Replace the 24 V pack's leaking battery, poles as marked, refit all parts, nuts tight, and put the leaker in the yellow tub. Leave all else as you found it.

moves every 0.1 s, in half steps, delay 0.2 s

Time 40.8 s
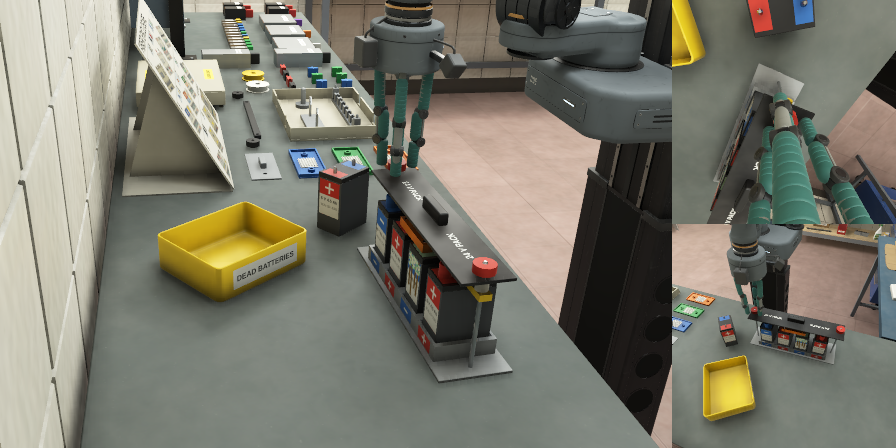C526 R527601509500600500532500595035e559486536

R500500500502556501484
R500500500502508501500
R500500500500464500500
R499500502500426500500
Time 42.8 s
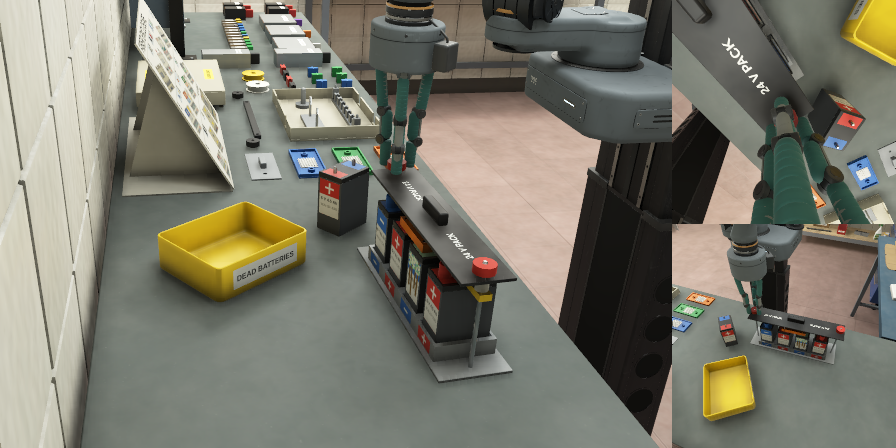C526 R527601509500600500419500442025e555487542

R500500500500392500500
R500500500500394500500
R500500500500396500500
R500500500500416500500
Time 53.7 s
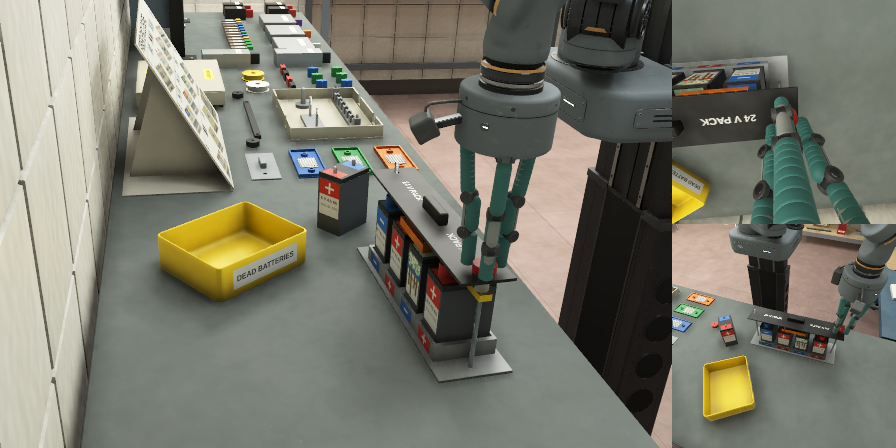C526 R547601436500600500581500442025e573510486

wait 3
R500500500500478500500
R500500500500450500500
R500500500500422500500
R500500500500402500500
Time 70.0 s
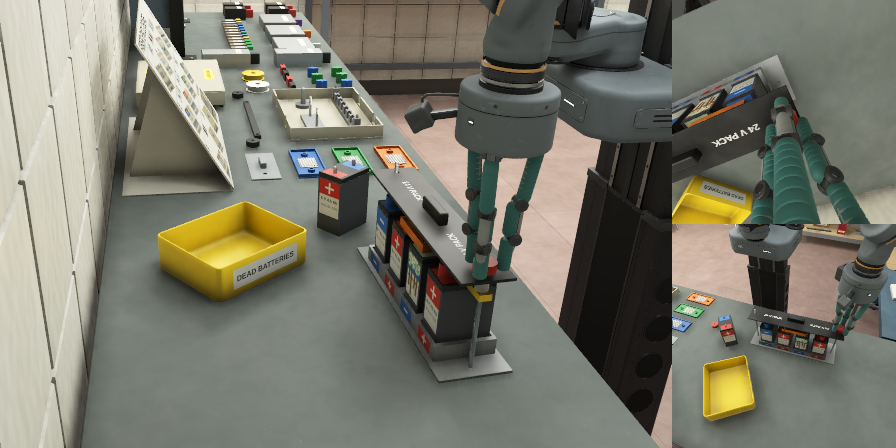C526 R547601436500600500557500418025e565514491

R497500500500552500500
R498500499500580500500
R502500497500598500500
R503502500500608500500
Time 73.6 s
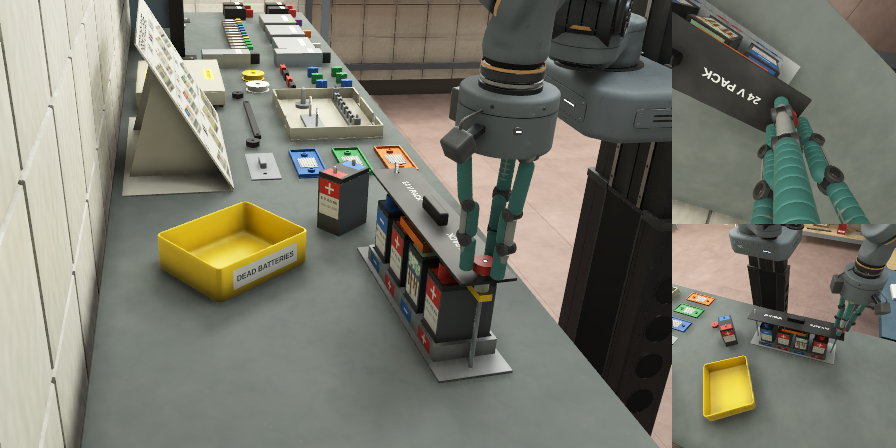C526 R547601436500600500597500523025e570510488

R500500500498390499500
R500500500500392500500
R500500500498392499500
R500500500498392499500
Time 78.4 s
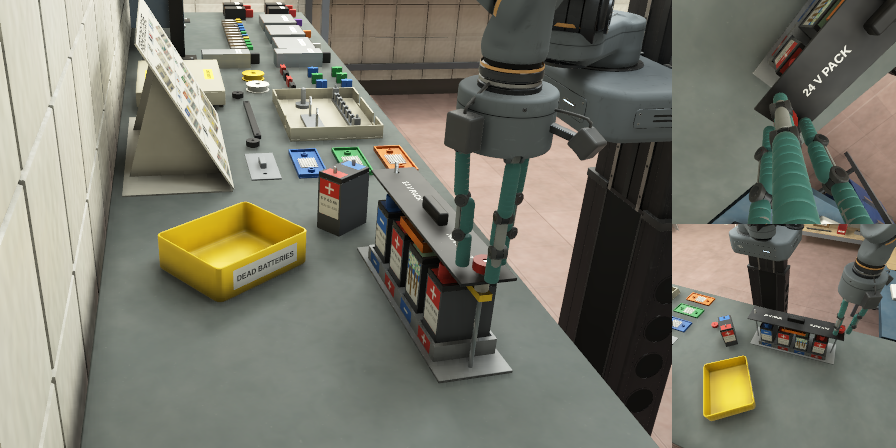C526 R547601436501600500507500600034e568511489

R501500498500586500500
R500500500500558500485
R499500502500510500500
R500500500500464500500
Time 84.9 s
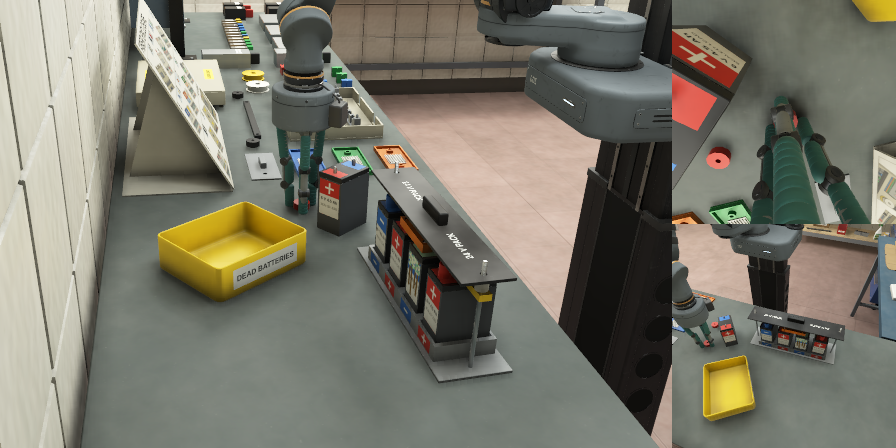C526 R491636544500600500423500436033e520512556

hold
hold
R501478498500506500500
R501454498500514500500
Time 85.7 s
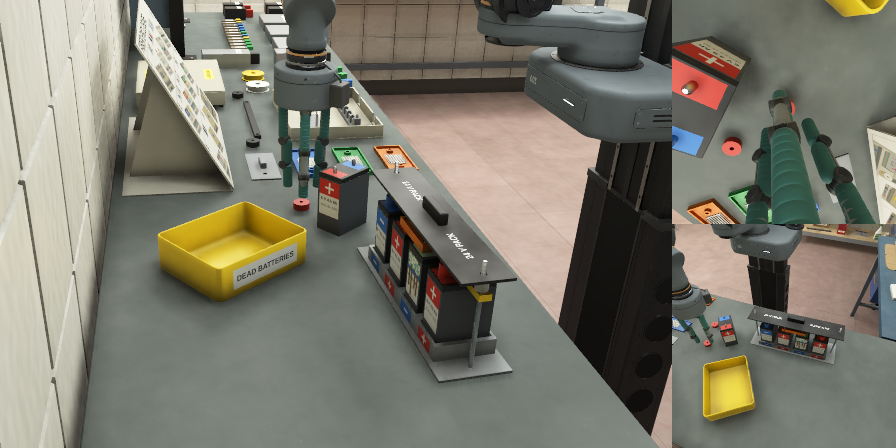C526 R492621543499600500413499450041e527502557

R527420455501534498500
R535426446500536497500
R541438435501534498500
R546450429500534500500
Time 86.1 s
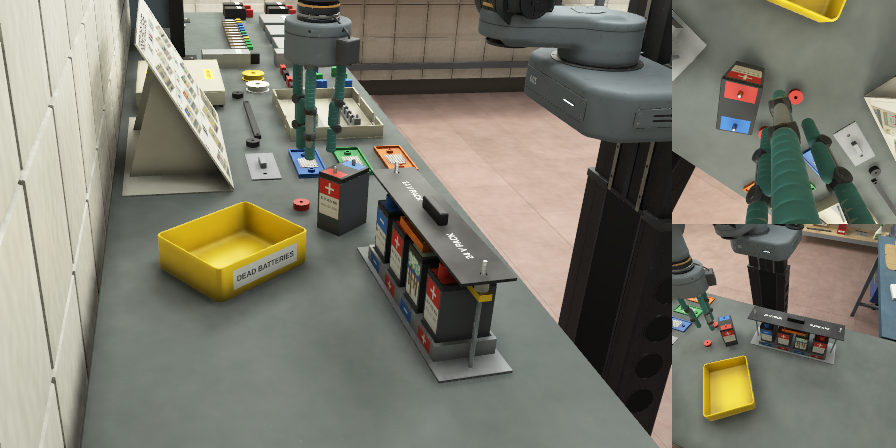C526 R498603534500600500403500475041e539492554

R548462423500534500500
R551470418500536497500
R553480417500534497500
R551486418500534500500
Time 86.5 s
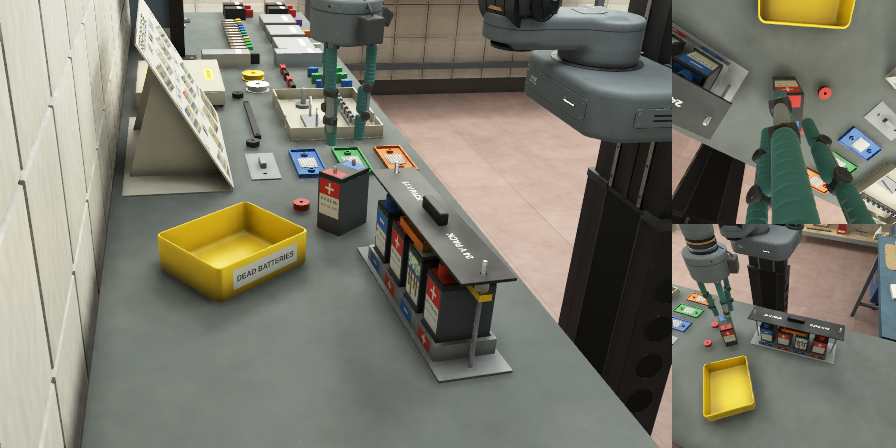C526 R509594517500600500400500501041e549488546

R553490417500534500500
R553492417500534500500
R553492417498534499500
R551492415498534499500
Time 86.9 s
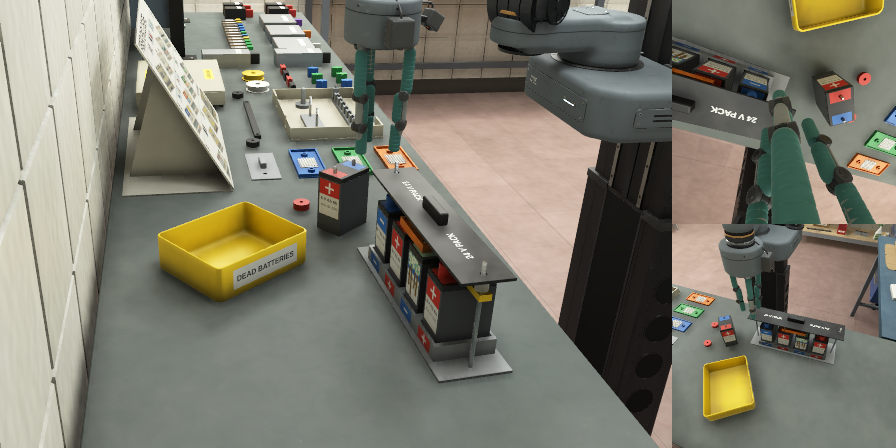C526 R521591499499600501404499527041e556487536

R551492418500534500500
R550492420500534500500
R543496432498534499500
R535502446498534499500
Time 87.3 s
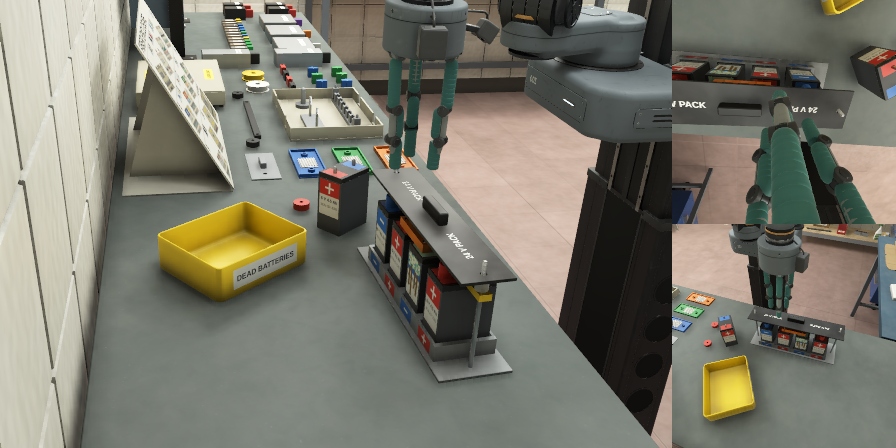C526 R533589481500600501414499551041e562489524

R520512468499530502500
R510520485499524502500
R502516494498514499500
hold
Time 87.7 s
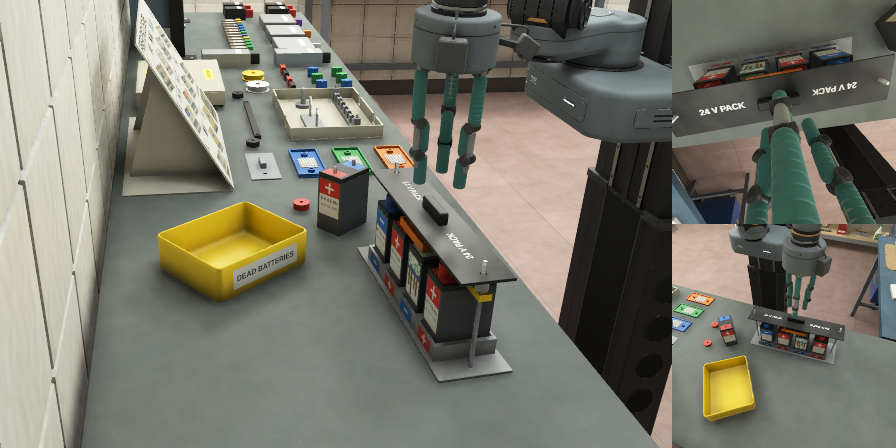C526 R538592473500600501428499569041e565490518

hold
hold
R502512501
R500526500
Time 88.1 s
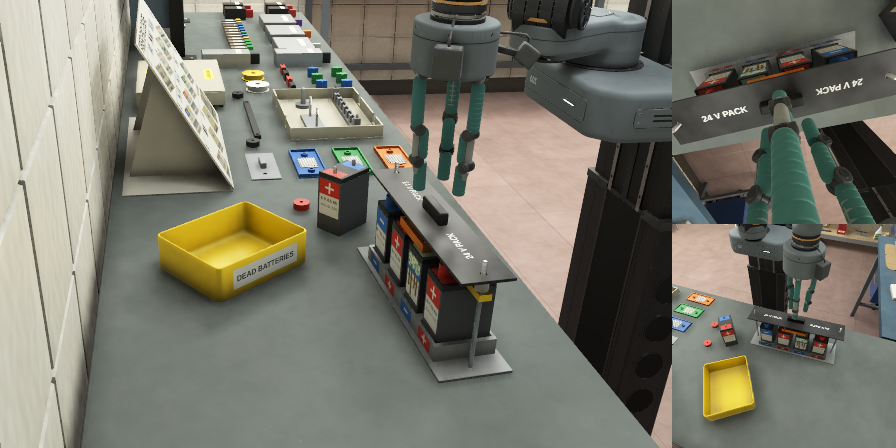C526 R538592473500600500429500570041e564491518

R500534500
R500532500
R500526500
R500520500
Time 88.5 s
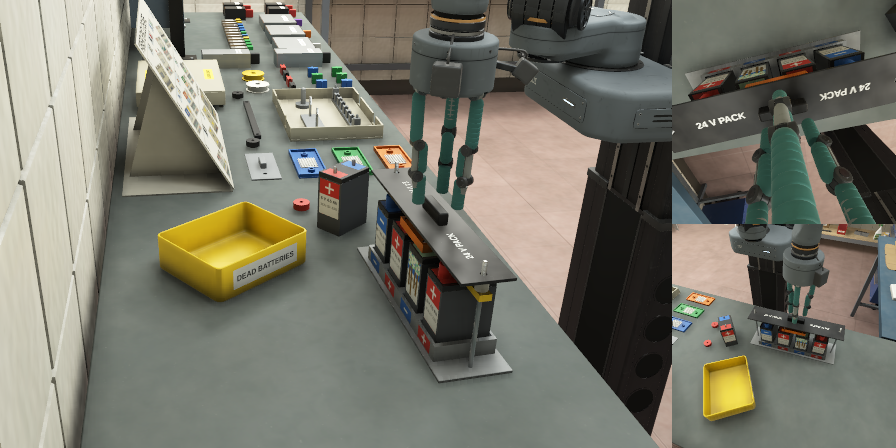C526 R538599473500600500429500570041e563493515

R500512500
hold
hold
R500500500500500500471
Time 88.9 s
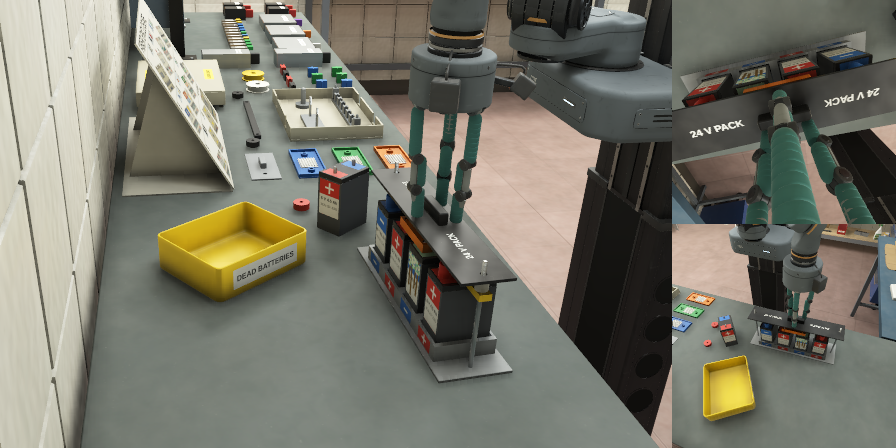C526 R538602473500600500429500570041e562494514

R500500500
hold
hold
hold
hold
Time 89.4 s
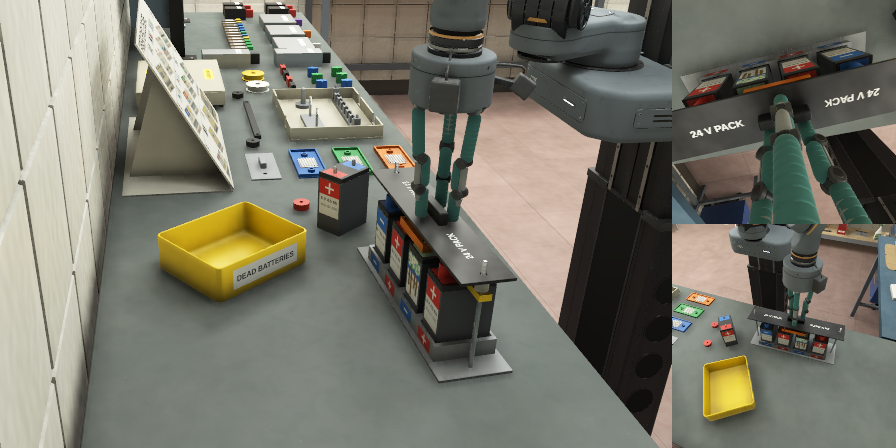C526 R538602473500600500429500570023e562494514

hold
hold
R500498500
R500486500
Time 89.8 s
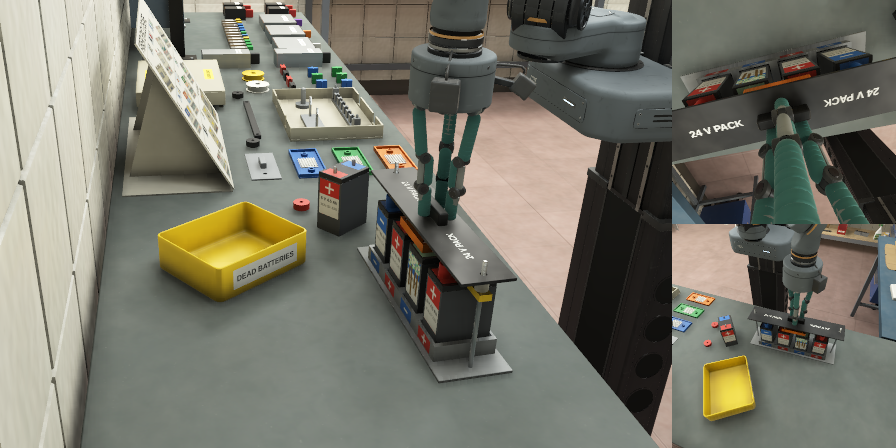C526 R538602473500600500429500570022e562494514

R500474500
R500468500
R500468500
R500480500
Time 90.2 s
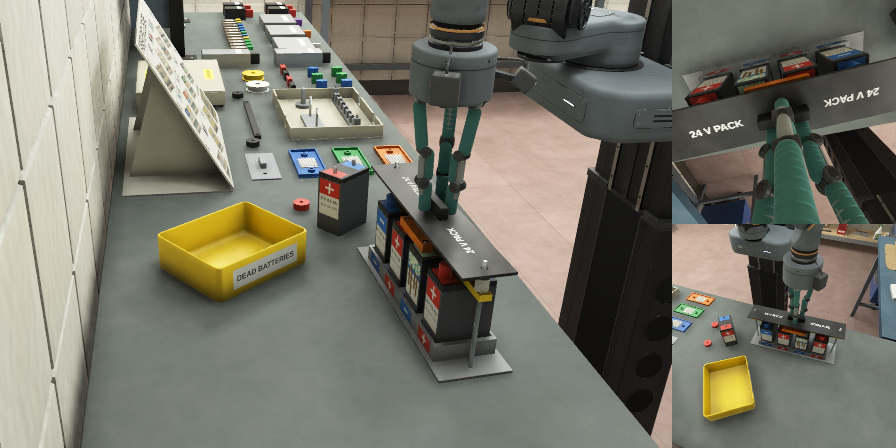C526 R538598473500600500429500570022e563492516

hold
hold
R495490491
R485482480
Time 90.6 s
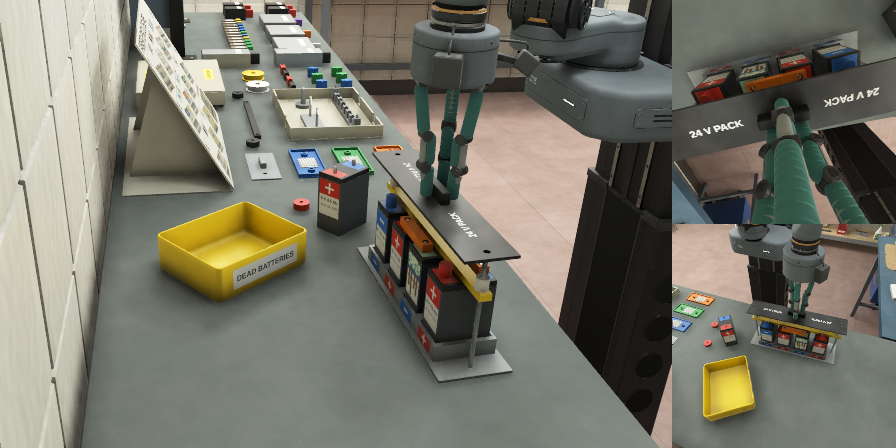C526 R538595473500600500429500570022e564491517

R471488462
R456500443
R446508432
R445514431
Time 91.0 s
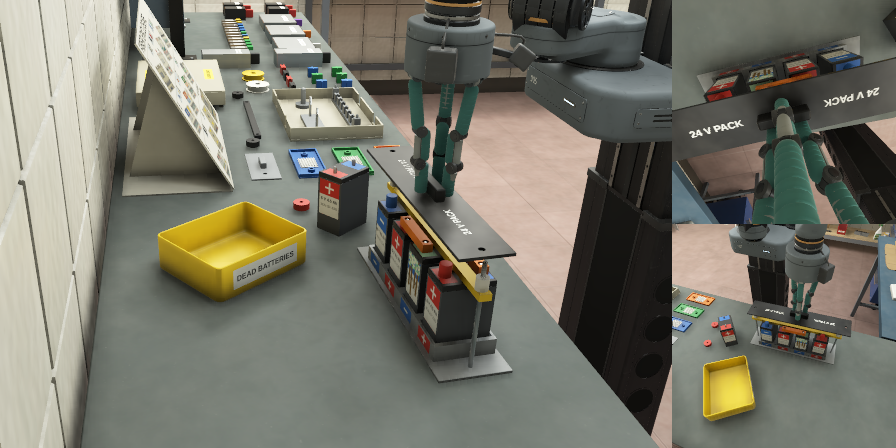C526 R534592467501600501429500570022e560496511

R451528439
R461546449
R466568458
R473586466
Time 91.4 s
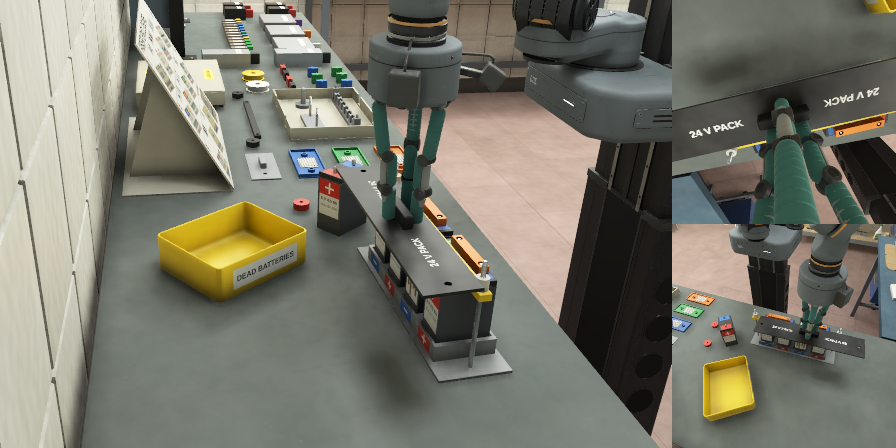C526 R523597453501600501429500570022e553511499

R481600475
R488602483
R493594489
R497580495
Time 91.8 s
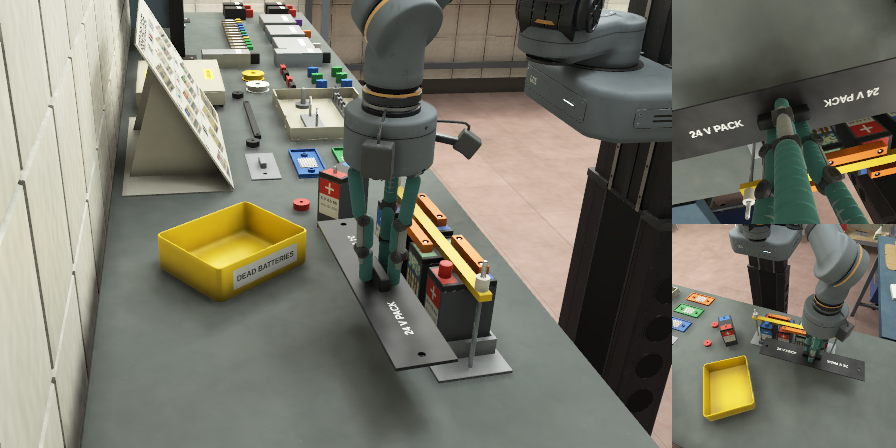C526 R518617447501600501429500570022e548527492

R497558498
R498538499499500502520
R498516499
hold
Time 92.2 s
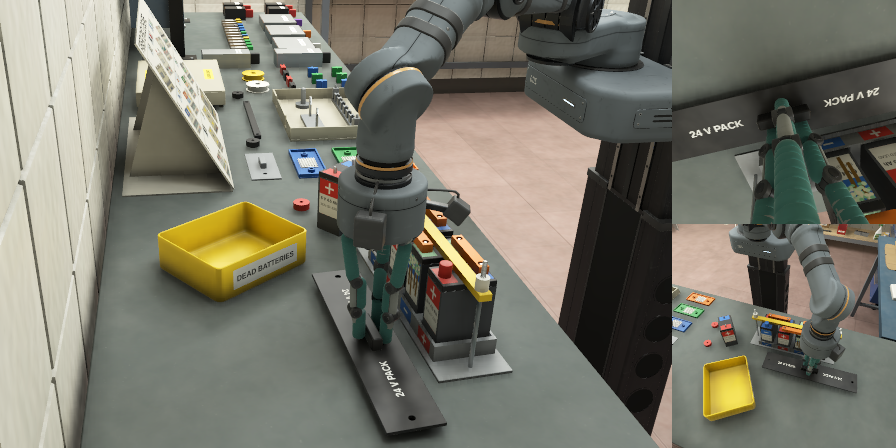C526 R518633446500600501429500570022e547535490

hold
hold
hold
hold
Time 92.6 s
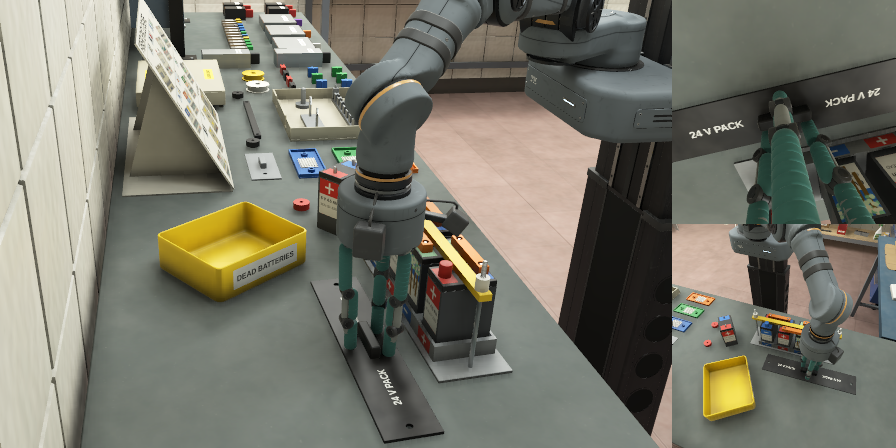C526 R518634446500600500429500570042e547536490

hold
R500478500
R502452501500500500490
R507424498
R517408495
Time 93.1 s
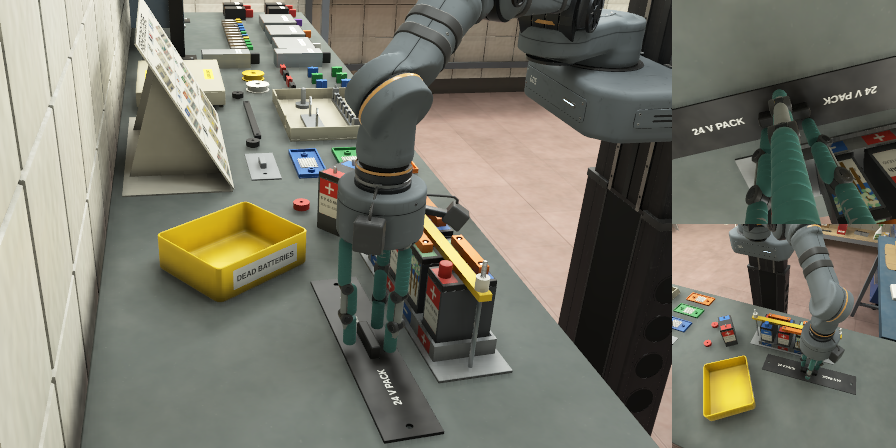C526 R517629445500600500429500570041e547532491

R529400489
R544406486
R560416481
R571426477
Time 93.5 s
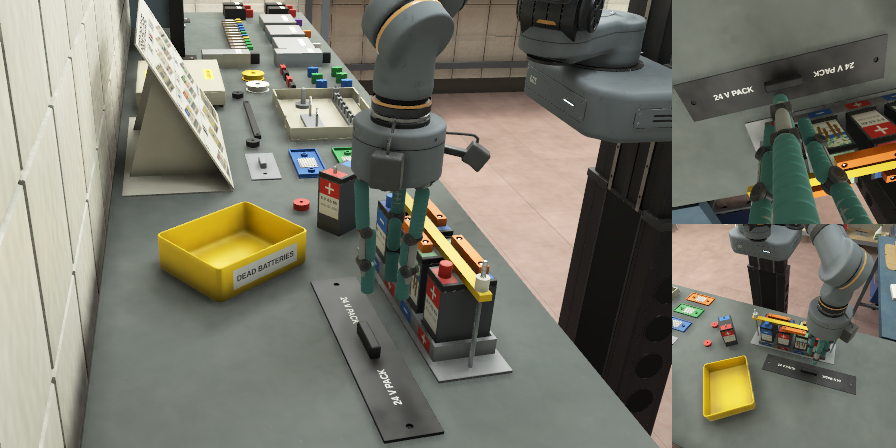C526 R523608444500600500429500570032e553519493

R577436474
R575448475
R564468479
R547488486
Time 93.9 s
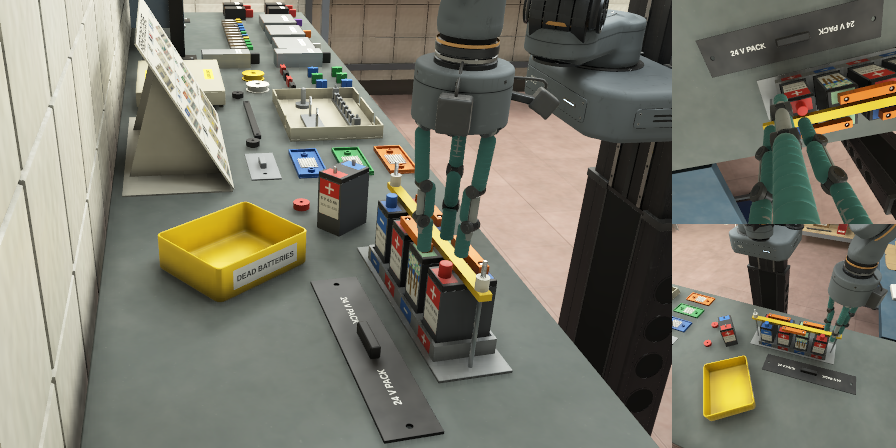C526 R540594438500600500429500570032e564511492

R526510493
R512522494
R505518497
hold
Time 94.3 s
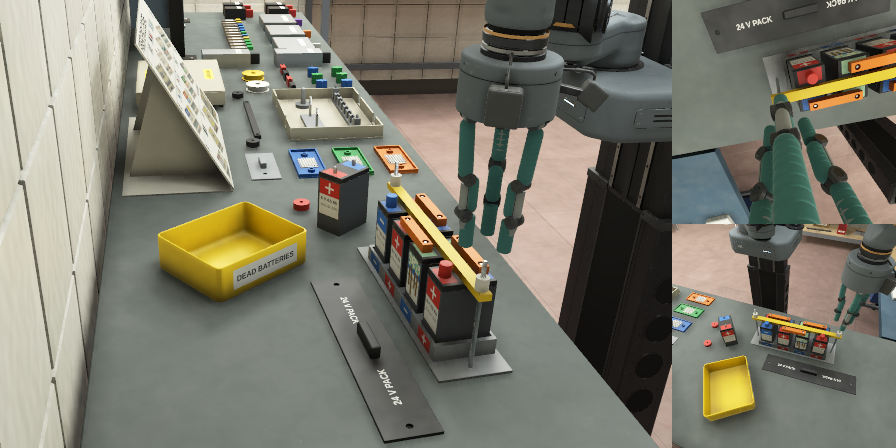C526 R547594436500600500429500570032e568510490

hold
hold
R497516500
R499532502
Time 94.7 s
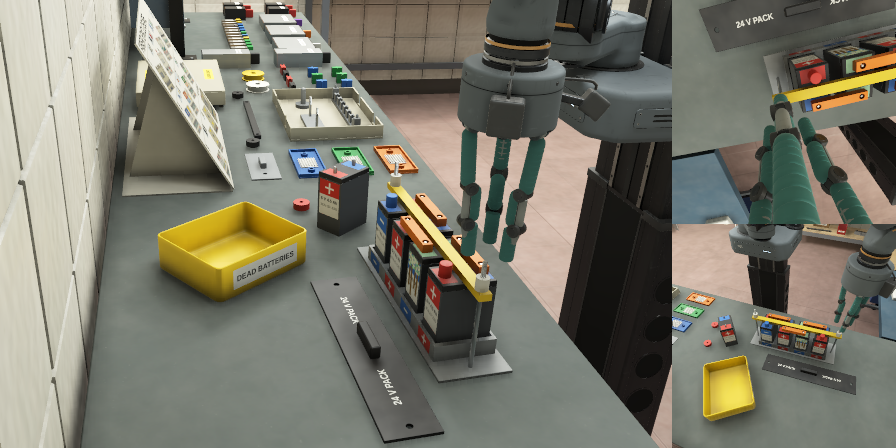C526 R547595436500600500429500570032e568510490

R500540500
R500538500
R499534502
R500524500
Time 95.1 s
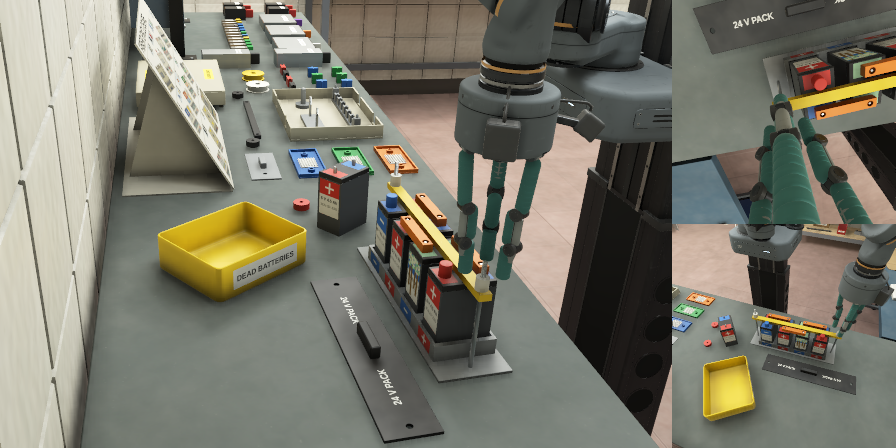C526 R547603436500600501429500570032e567513489

R500512500
R500504500
hold
R500500500500500500477
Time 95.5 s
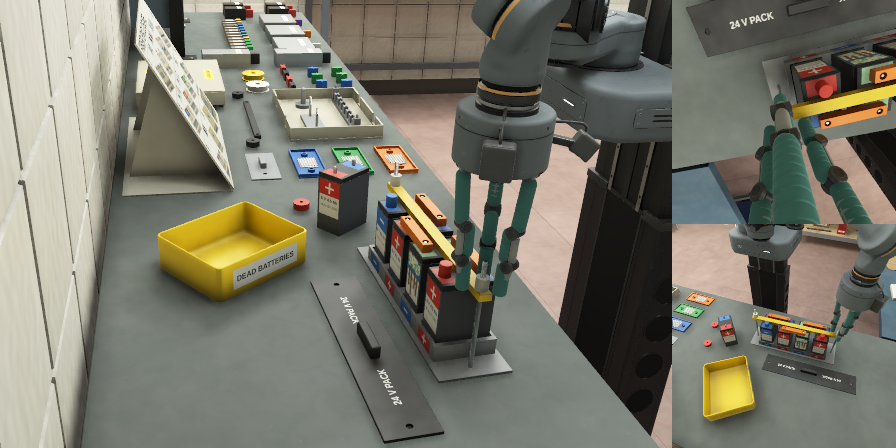C526 R547607436500600500429500570032e567514488

hold
hold
hold
hold
hold
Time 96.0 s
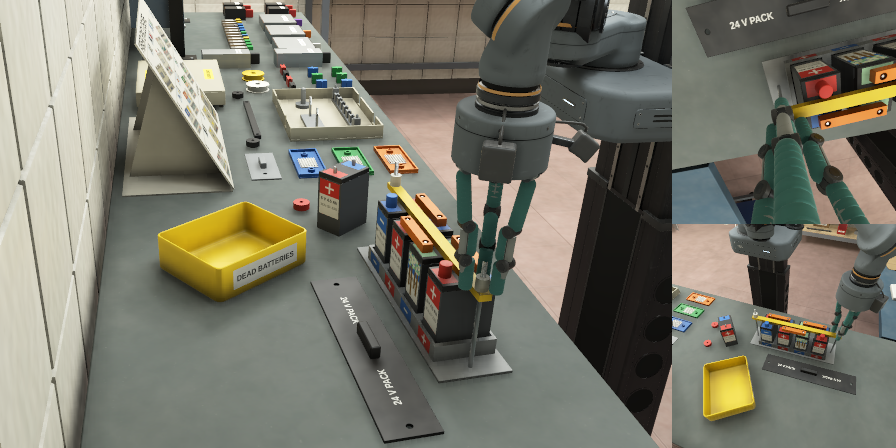C526 R547607436500600500429500570016e567514488

hold
R500500500500500500494
R500498500500500500504
R500486500
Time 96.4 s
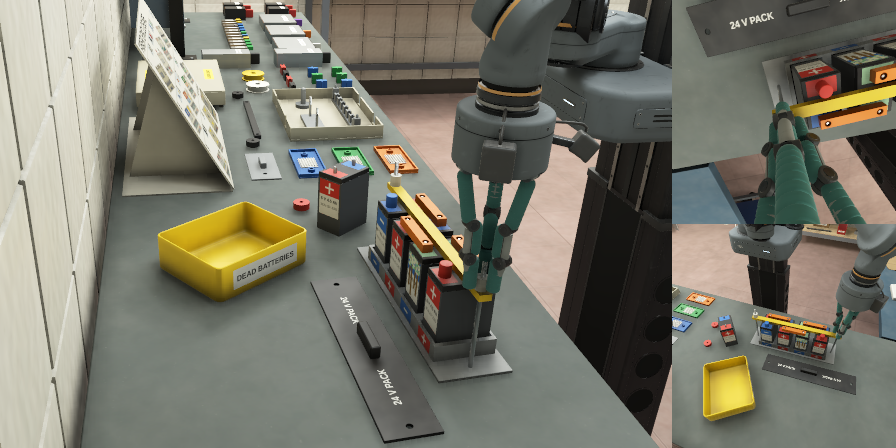C526 R547607436500600500429500570014e567514488

R500474500
R500466500
R500464500
R500466500500500500500
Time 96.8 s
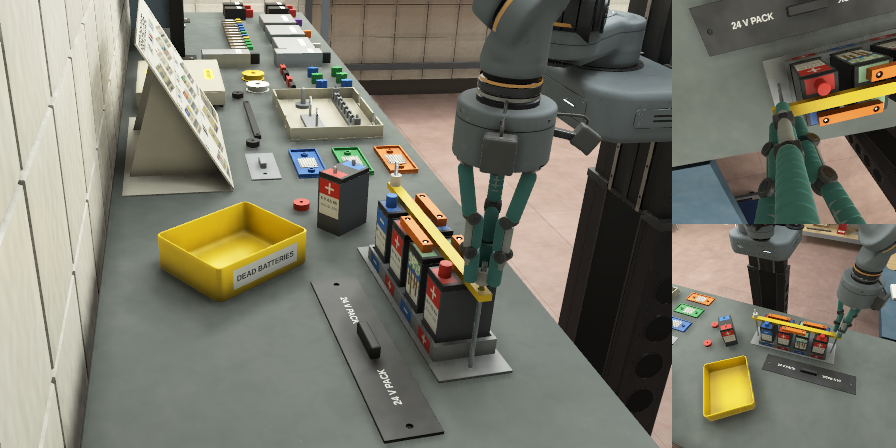C526 R547603436500600500429500570014e567512489

R500470500
R500484500
R500494500
R500500500
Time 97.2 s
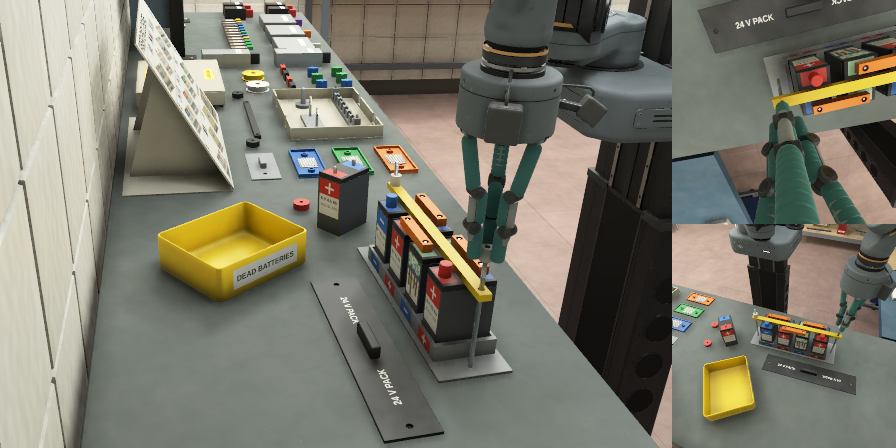C526 R547596436500600500429500570014e568510490

hold
hold
R504492495
R507486491
R515498481
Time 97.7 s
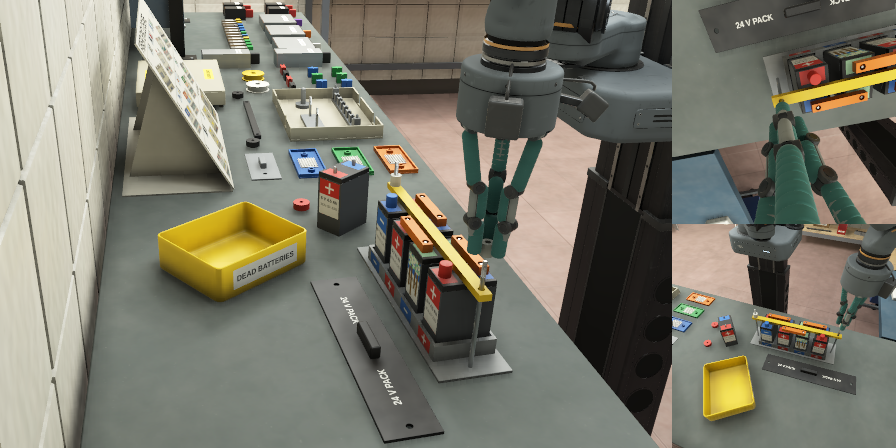C526 R547595436500600500429500570014e568510490

R522518472
R530542462
R533560458
R528578464
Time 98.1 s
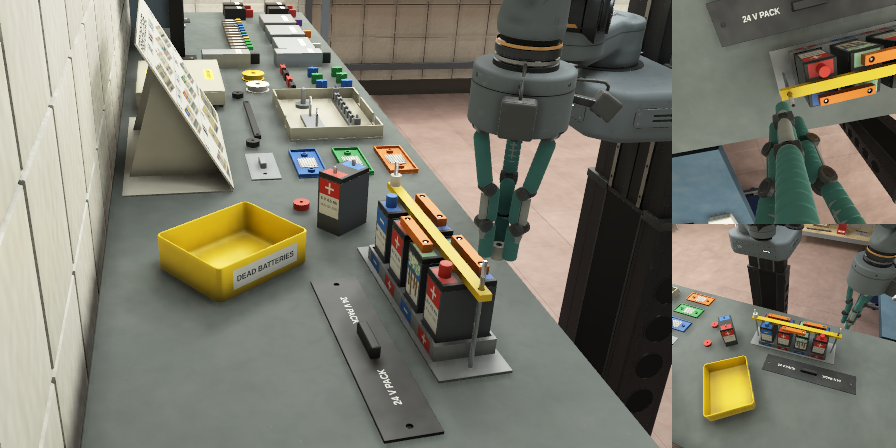C526 R551597432500600501429500570014e571515485

R519590472
R512596481
R508596486
R506586492
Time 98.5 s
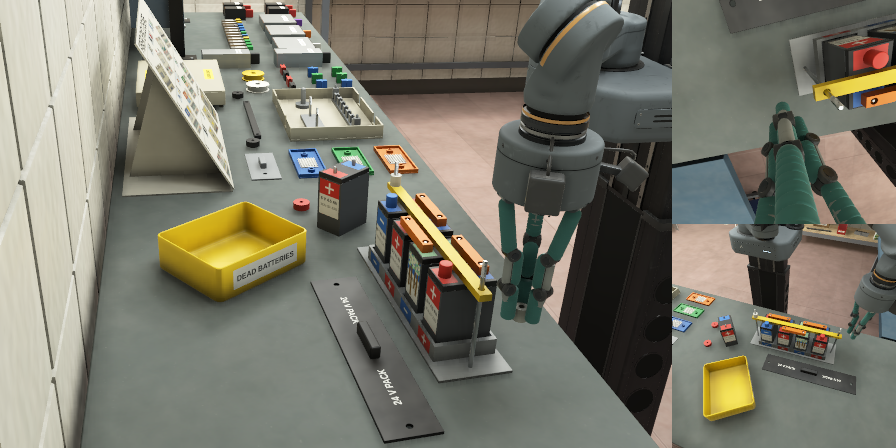C526 R557615425500600501429499570014e573527478

R502570497
R498550499
R498534499497500500518
R498516499
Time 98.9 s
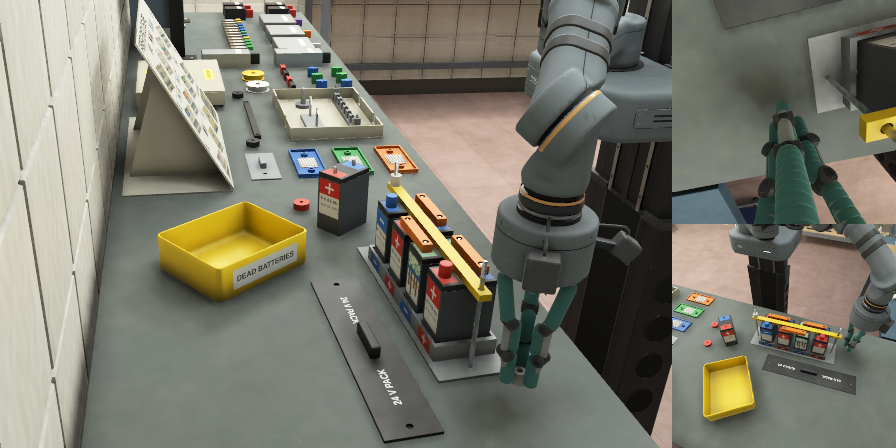C526 R558632423500600501429499570014e573536475

R502504501500500500500
hold
R500500500
hold
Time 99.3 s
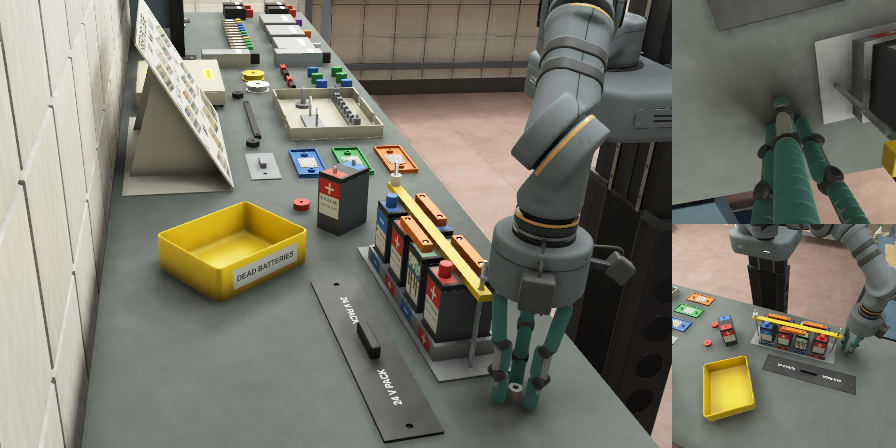C526 R558635423500600500429500570032e572537475

hold
hold
R500476500
R500450500
R500424500
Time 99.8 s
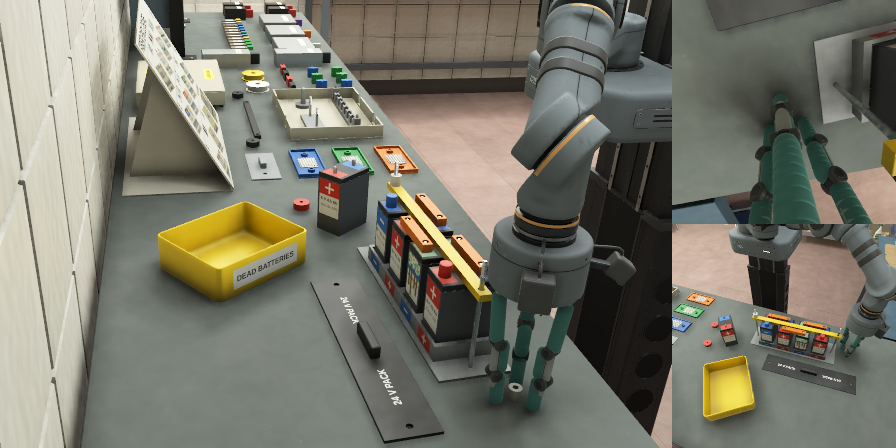C526 R558635423500600500429500570032e572536475

R499404502
R499396502
R500400503
R499414512
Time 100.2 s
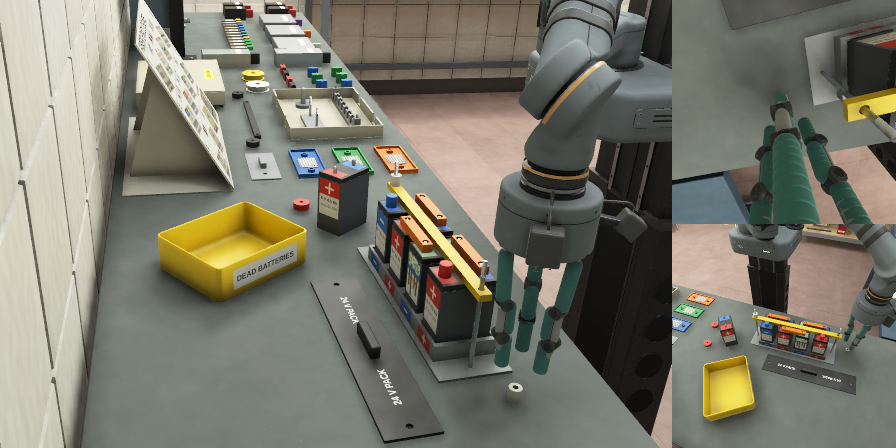C526 R558617423500600499429500570032e573525478

R493430525
R481442546
R477454566
R472466585
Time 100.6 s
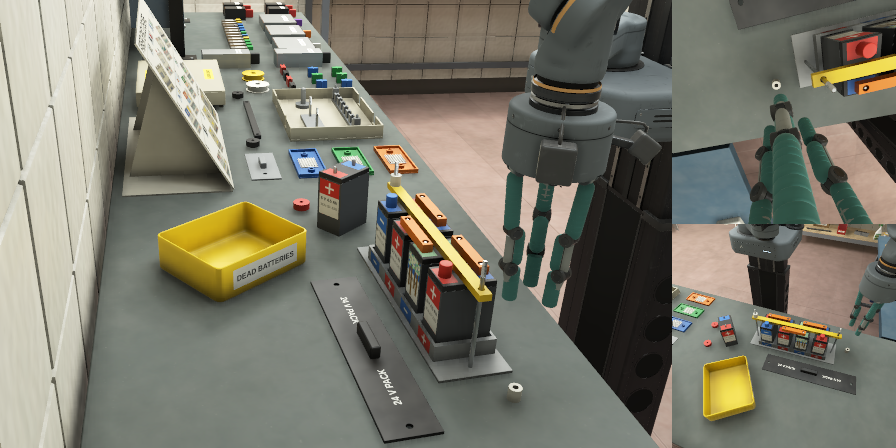C526 R556599427500600499429500570032e573514485

R469476595
R468486599e487442571
R467494601
R467498601
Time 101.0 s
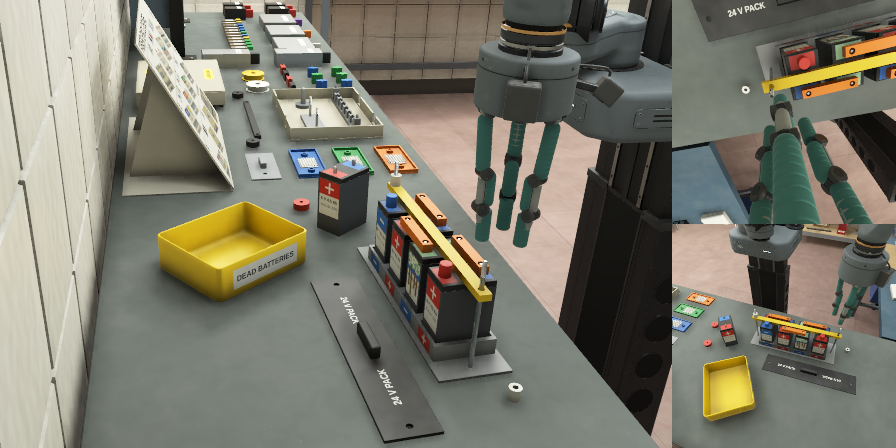C526 R549592446500600499429500570032e570499501

R465500602
R464500604
R465500602
R467500601
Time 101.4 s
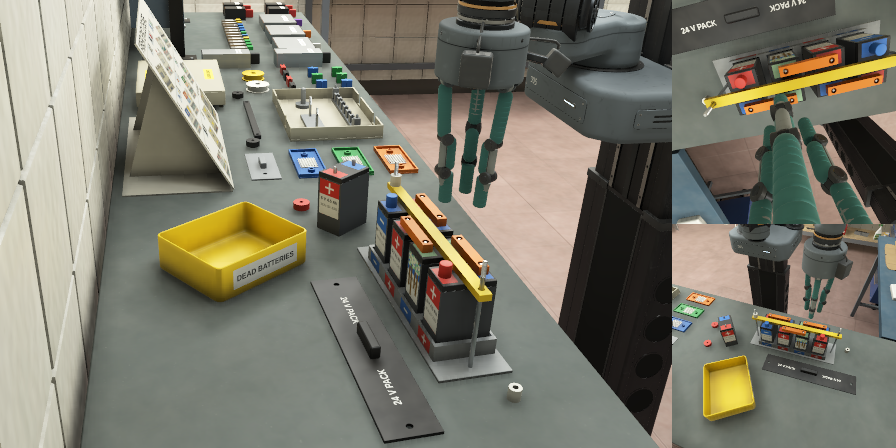C526 R541592468500600499429500570032e566490517

R467500601
R465498602
R466500598
R472502585
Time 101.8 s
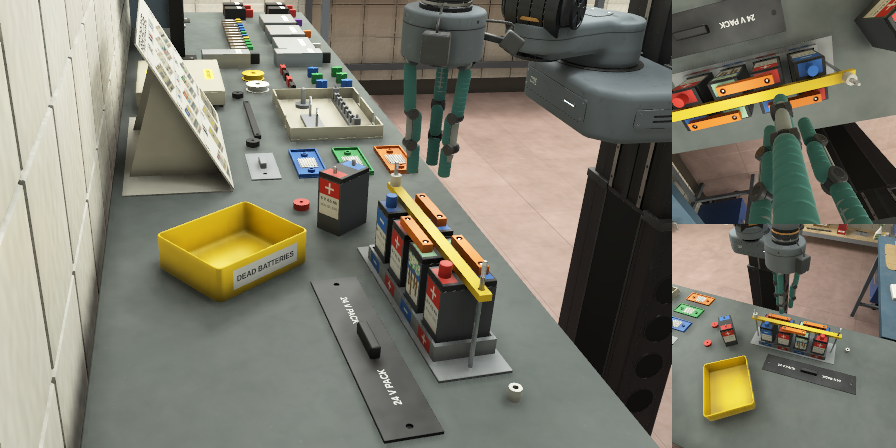C526 R533591490500600499429500570032e563486532

R478506567
R486516540
R494524521
R497518508
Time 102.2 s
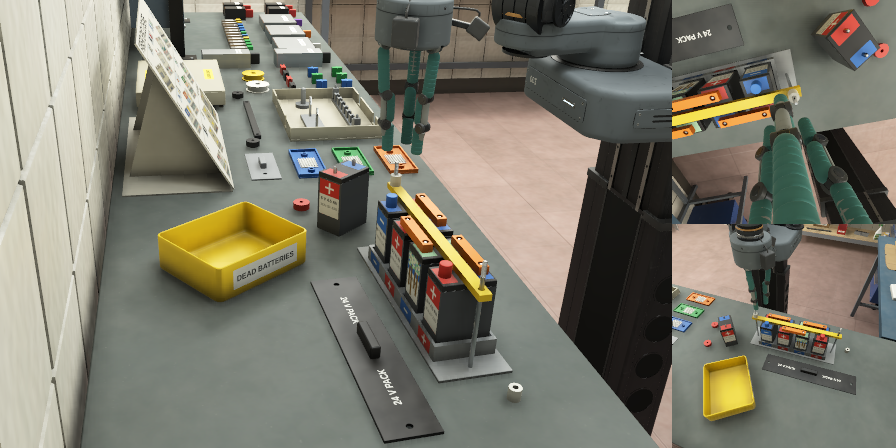C526 R527592507500600499429500570032e561484541

hold
hold
hold
R501516498
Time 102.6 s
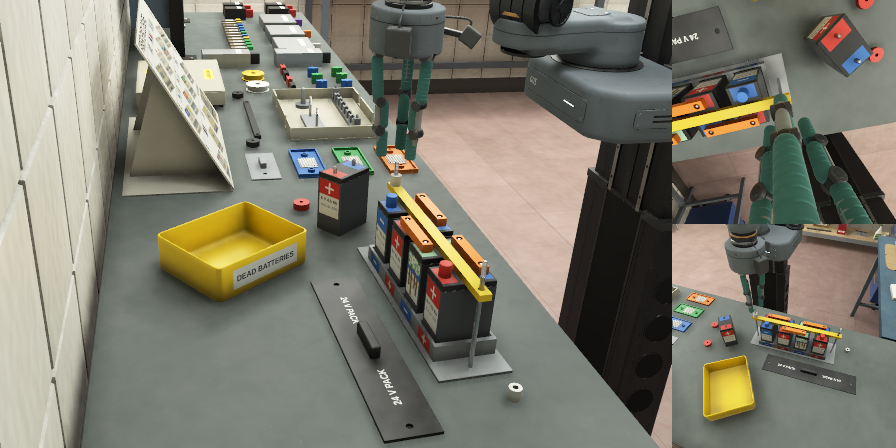C526 R527595509500600500429500570032e560485541

R501532498
R500538500
R500538500
R502532501
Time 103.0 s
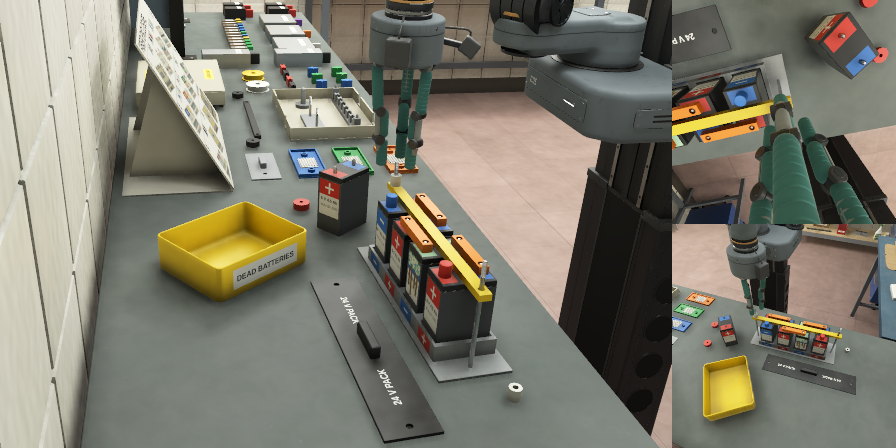C526 R527601508500600500429500570032e557486538

R500524500
R500512500
R500504500
hold
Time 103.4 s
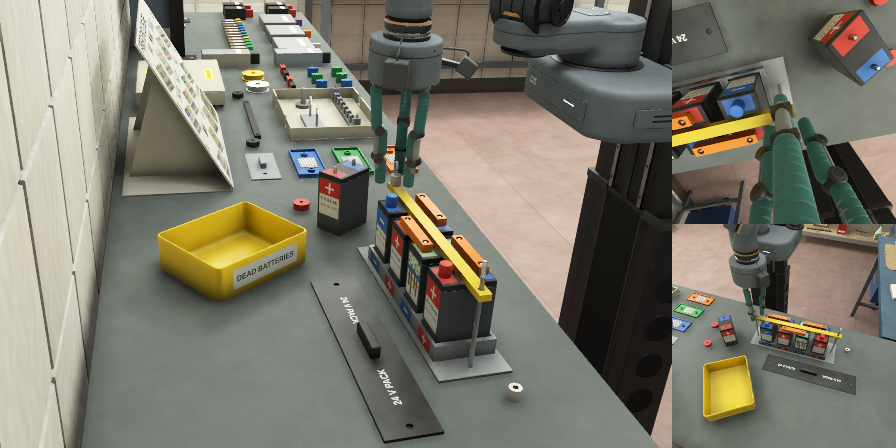C526 R527606509500600500429500570032e555488536

R500500500500500500477
hold
hold
hold
hold
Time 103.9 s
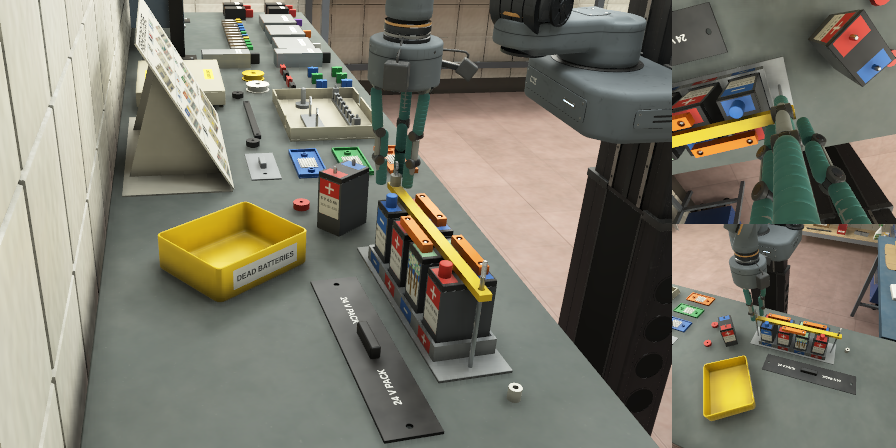C526 R527607509500600500429500570021e555488536

hold
hold
R500500500500500500495
R500498500
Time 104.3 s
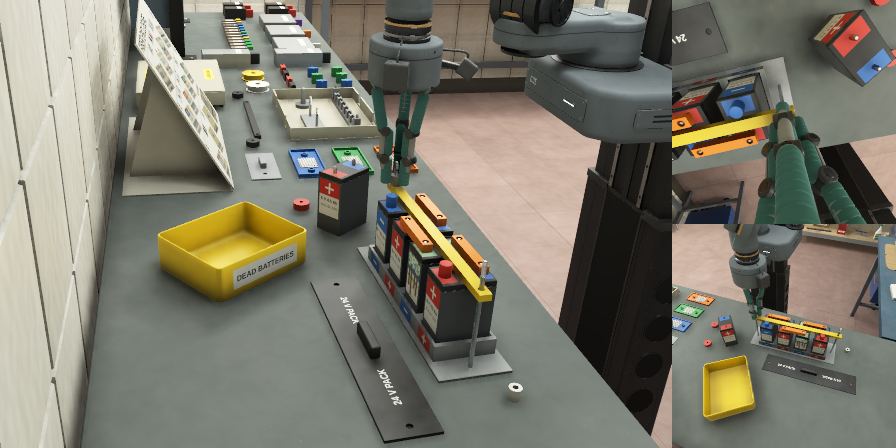C526 R527607509500600500429500570014e555488536

R500486500
R500474500
R500468500
R500464500
R500466500
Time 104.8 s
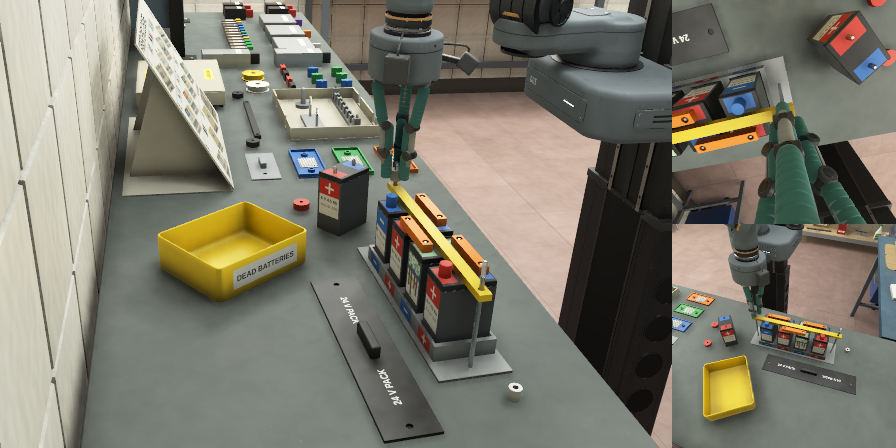C526 R527603509500600500429500570014e557486538

R500472500
R500484500
hold
hold
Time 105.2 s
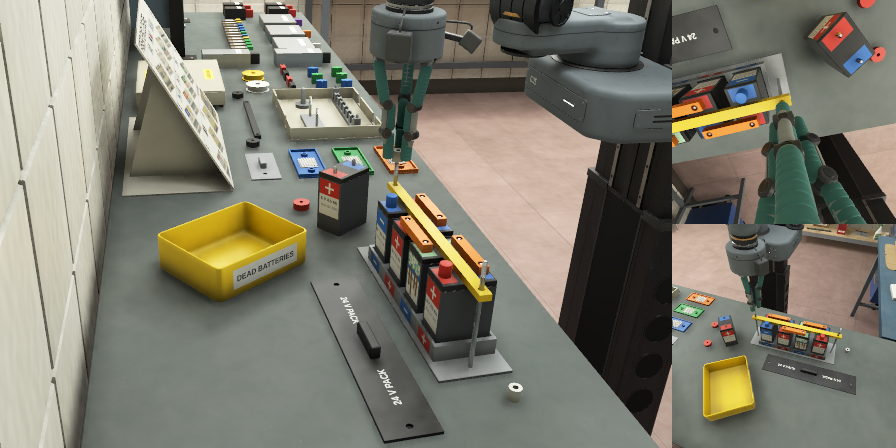C526 R527596509500600500429500570014e560485541

hold
R500500500
R496496502
R488488506
